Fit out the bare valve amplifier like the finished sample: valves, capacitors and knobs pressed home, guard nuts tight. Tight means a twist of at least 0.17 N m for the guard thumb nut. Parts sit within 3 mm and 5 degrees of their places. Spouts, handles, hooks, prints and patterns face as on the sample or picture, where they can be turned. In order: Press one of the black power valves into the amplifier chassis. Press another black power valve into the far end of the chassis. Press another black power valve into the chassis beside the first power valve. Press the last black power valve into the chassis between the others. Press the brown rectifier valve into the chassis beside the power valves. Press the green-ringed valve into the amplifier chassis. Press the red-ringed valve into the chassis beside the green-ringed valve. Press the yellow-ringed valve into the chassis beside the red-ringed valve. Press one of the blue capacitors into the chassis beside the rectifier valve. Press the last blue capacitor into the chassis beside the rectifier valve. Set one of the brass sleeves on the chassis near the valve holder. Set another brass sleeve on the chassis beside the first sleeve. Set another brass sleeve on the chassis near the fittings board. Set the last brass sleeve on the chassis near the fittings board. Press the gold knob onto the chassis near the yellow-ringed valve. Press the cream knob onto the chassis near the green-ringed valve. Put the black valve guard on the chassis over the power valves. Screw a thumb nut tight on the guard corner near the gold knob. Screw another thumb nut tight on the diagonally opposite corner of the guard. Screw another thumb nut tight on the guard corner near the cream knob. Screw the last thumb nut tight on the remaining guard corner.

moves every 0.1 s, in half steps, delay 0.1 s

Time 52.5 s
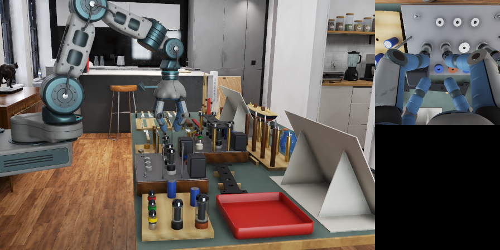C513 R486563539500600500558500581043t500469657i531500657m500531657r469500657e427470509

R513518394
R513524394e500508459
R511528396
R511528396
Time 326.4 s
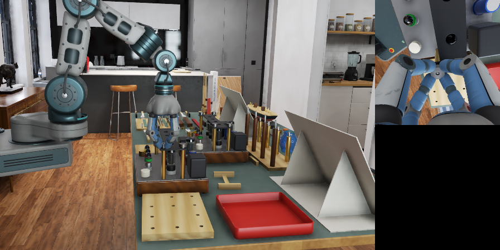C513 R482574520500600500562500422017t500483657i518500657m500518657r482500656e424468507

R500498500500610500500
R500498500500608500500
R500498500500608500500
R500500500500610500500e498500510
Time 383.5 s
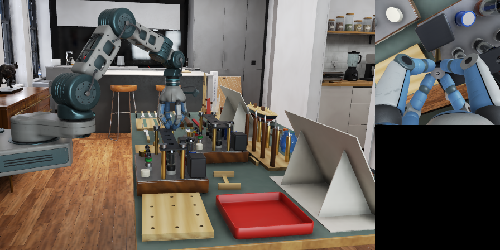C513 R487574592500600500412500453019t500482656i519500657m500519657r482500657e442480543

Ri470500480m500468479
R500498500500524500500t500521488i469500479m500467478r532500479
R500498500500566500500e499504496
R500498500500596500500i468500479m500466477r533500478
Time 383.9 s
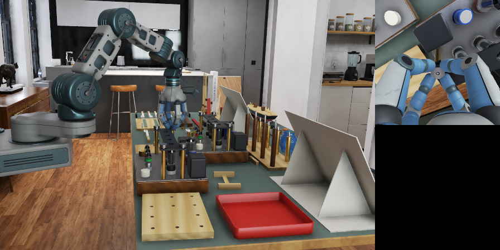C513 R487574592500600500407500464019t500482656i519500657m500519657r482500657e442480543

R498498500500606500500
R498498500500608500500
R498498500500608500500
R498498500500608500500
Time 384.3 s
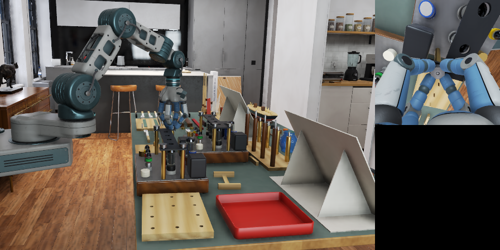C513 R487574591500600500408500540019t500482656i519500657m500519657r482500657e442480543

R498498500500606500500
R498498500500606500500
R498498500500608500500
R498498500500608500500
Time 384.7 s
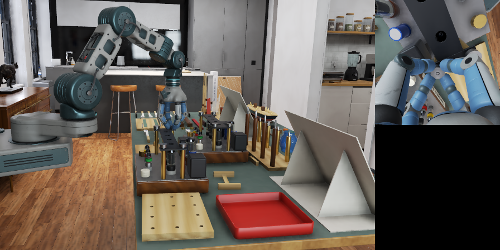C513 R487574591500600500463500593018t500482656i519500657m500519657r482500657e442479543

R498498500500608500500e500500500
R500498500500608500500
R500498500500608500500
R500498500500608500500
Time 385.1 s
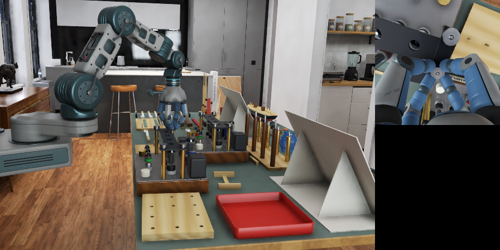C513 R487575591500600500540500592018t500482656i519500657m500519657r482500657e442478544

R500498500502606500500
R500498500502606500500
R500498502500608500500
R500498502500608500500
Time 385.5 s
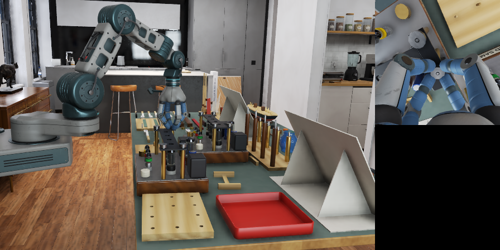C513 R487575591500600500593500537018t500482656i519500657m500519657r482500657e441477545

R500498500500608500500e500500500
R500498500500608500500
R500498500500608500500
R500498502502586500500
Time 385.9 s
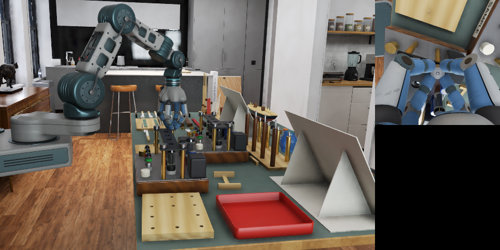C513 R487575591500600500592500460017t500482656i518500656m500518657r483500657e441477546

R500498500502544500500
hold
hold
R500498500500528500500
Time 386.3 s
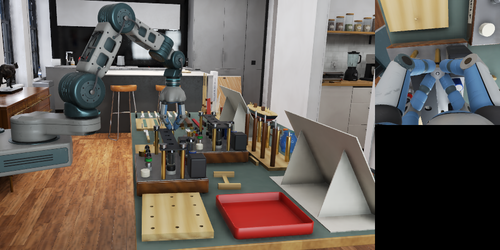C513 R487575591500600500577500436017t500482656i518500656m500518657r482500657e441476546

R500498500500556500500
R500498500500568500500
R500498500500564500500
R500498500500542500500
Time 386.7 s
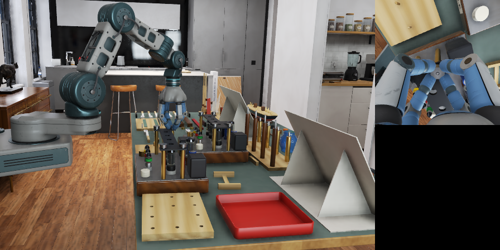C513 R487574591500600500549500413017t500482656i518500656m500518657r482500657e441476547

R500498500500518500500
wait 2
Rt500510495i483500491m500482491r517500491
Rt500499500i501500500m500499500r499500500
Rt500498500i502500500m500502500r498500500
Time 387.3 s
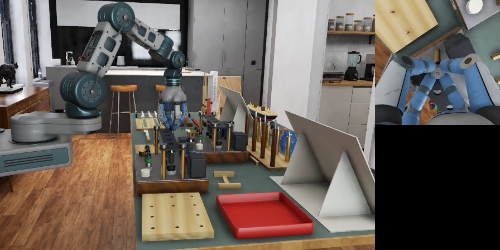C513 R487574591500600500539500408018t500482656i519500657m500518657r482500657e441475547

Rt500496500i504500500m500504500r496500500
Rt500494500i506500500m500507500r494500500
Rt500493501i506500501m500507500r493500500
Rt500496501m500504500r495500500
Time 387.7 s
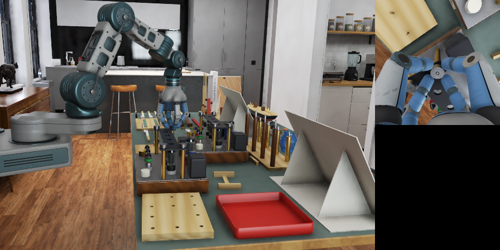C513 R487574591500600500537500407029t500476657i524500657m500524657r476500657e441475547

Ri502500500r498500500
Ri501500500
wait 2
R500472500t500488500i512500500m500512500r488500500
R499446498500498500500t500476500i524500500m500524500r476500500
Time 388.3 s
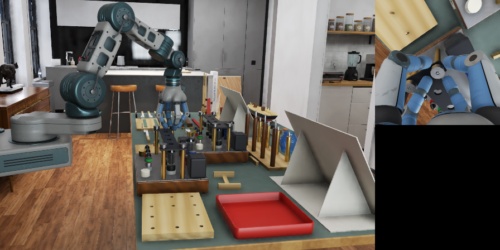C513 R487574591500600500537500407036t500473657i527500657m500527657r473500657e441475547

R495438485500486500500t500470500i530500500m500531500r470500500
R495446470500474500500
R493458459500468500500
R492468457500466500500
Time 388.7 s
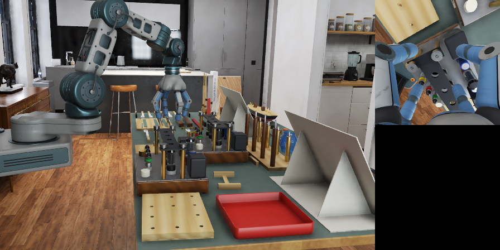C513 R486562587500600501548500413096t500442658i556500658m500557658r444500658e436472542

R490474456498464500500
R492476457498464500500
R492480455500464502500i501500500r499500500
R492482455500464502500
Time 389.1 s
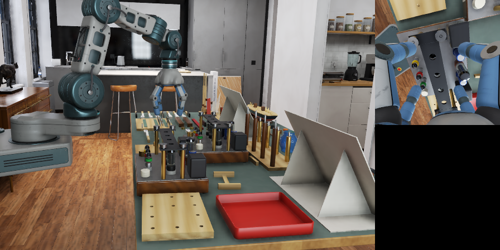C513 R484556578501600500570500428100t500441658i559500657m500559658r441500657e432470534

R492484455500464500500
R490484456498464500500e485496461
R490484456498464500500
R492484455500464500500
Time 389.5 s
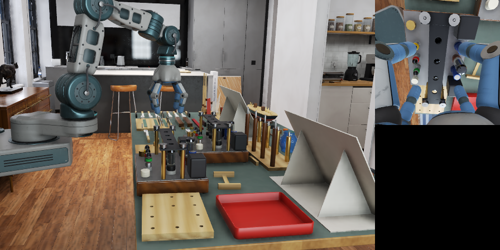C513 R482553568501600500587499450100t500441658i559500657m500559658r441500657e428468526

R492484457500464502500
R492484457500466502500
R492486457500466500500
R493486461500470500500
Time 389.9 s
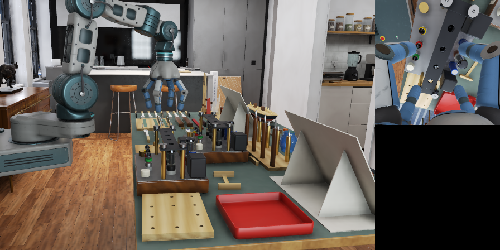C513 R480549559500600500597500474100t500441658i559500657m500559658r441500657e424468518

R495490476498482500500
hold
hold
R500502502500500502500
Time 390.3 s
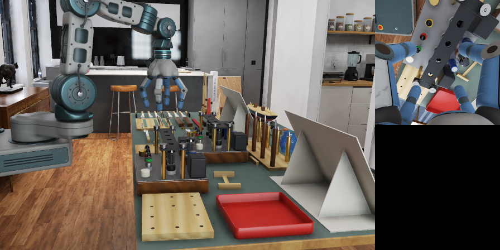C513 R479548555501600500599499485100t500441658i559500657m500559658r441500657e421467515

hold
R500500500500500500500
hold
hold
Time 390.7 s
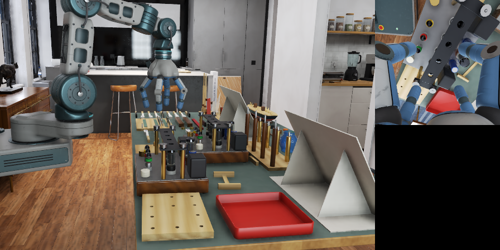C513 R479548555500600500599500486100t500441658i559500657m500559658r441500657e421467515

hold
hold
hold
hold
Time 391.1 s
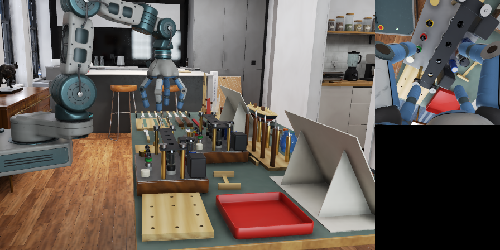C513 R479548555500600500599500485100t500441658i559500657m500559658r441500657e421467515

hold
hold
hold
hold
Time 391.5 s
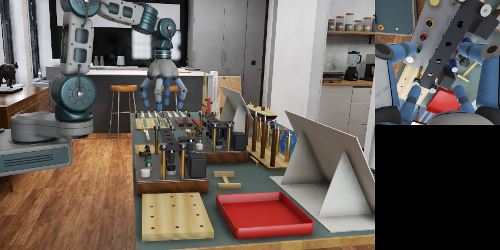C513 R479548555500600500599500485100t500441658i559500657m500559658r441500657e421467515

done
